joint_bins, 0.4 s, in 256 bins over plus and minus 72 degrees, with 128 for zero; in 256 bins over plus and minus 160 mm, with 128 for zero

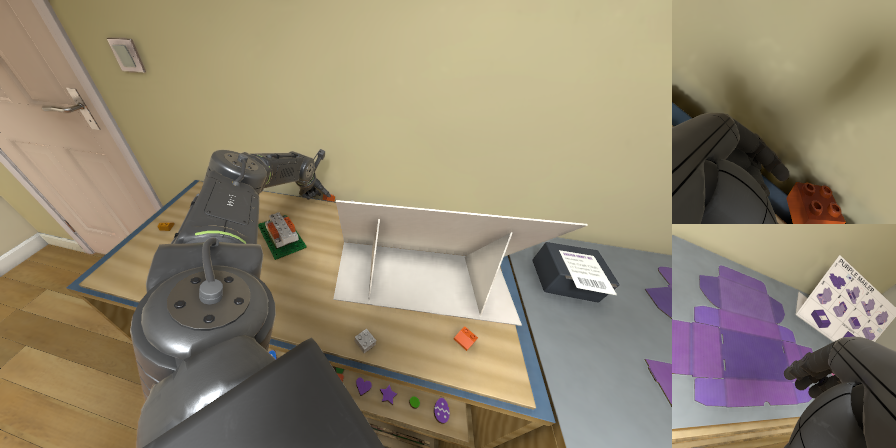R joints -11 123 19 108 103 -53 32, 503 -348 337, 0 0 -100, 100 0 0, 81, tips 13 -10 103, 18 89 104, 3 90 105, -11 90 102, -24 88 86. L joints 72 73 -103 44 101 -33 87, 497 711 31, 60 -26 -76, 11 -91 39, 26, tips 12 -12 104, 12 -66 105, 5 -36 62, -8 -34 55, -18 -32 50. Torso joints 674. Base. Head 55 42. Camera 101 69 571, 43 61 -67, 82 -58 0

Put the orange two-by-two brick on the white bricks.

128 128 128 128 128 128 128 255 128 128 128 128 128 128 128 128 128 128 128 128 128 128 128 125 124 129 123 131 129 126 84 128 129 128 128 126 128 128 128 128 128 128 128 128 128 128 128 128 128 128 128 128
